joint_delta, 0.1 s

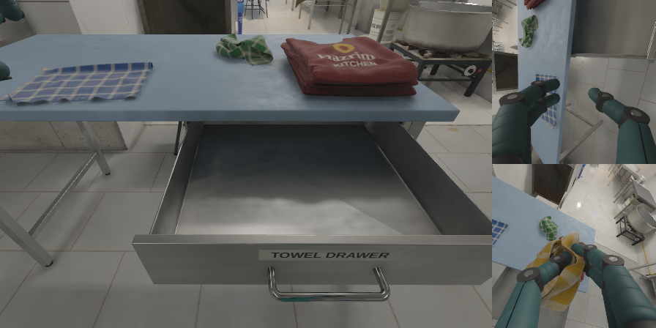R joints 112 46 -50 77 58 -94 109, 619 -127 1381, 82 -4 -57, 26 -87 42, 0, tips 0 -9 146, 12 4 148, -12 6 147. L joints 27 13 11 140 25 -114 17, 435 231 1003, 68 -19 -71, -73 -6 -68, 40, tips 0 29 146, 12 -28 147, -12 -28 146. Torso joints 488. Base. Head 0 40. Camera 193 0 1055, 76 0 -64, 0 -100 0

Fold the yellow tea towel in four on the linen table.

R500501500501500500500501t500527484i500478488m500479489 L500500499500499500500501t500499500i500500500m500501500 B502534500
